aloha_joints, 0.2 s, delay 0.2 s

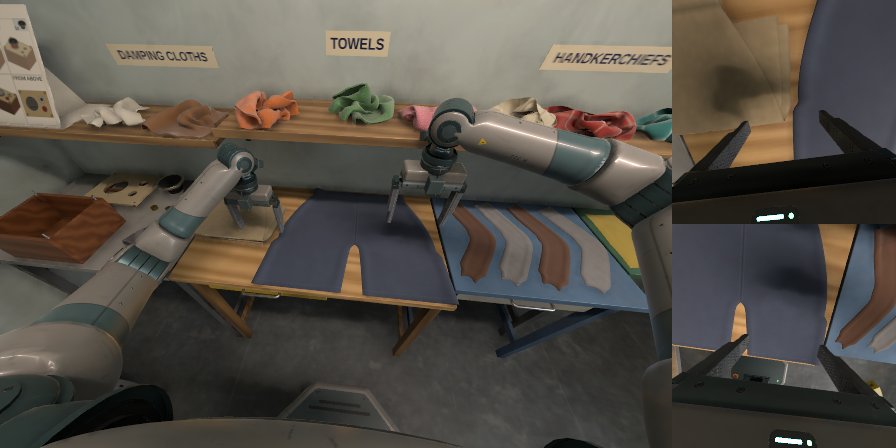R joints 87 37 -82 108 -90 97 -109, 575 -165 991, 0 0 -100, 0 -100 0, 128. L joints 46 36 -35 98 55 -115 37, 615 312 861, 0 0 -100, 0 -100 0, 128. Torso joints 710. Base. Camera 136 8 1434, 67 7 -74, 10 -100 0
[0.795, 0.628, -0.604, 1.713, 0.968, -2.014, 0.638, 1.00, 1.520, 0.645, -1.425, 1.893, -1.575, 1.692, -1.897, 1.00, 0.710, 0.000, 0.000, 0.000]

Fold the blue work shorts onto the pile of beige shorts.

[0.776, 0.665, -0.623, 1.794, 0.998, -2.000, 0.697, 0.88, 1.494, 0.610, -1.448, 1.934, -1.718, 1.623, -1.849, 0.88, 0.710, 0.000, 0.000, 0.000]
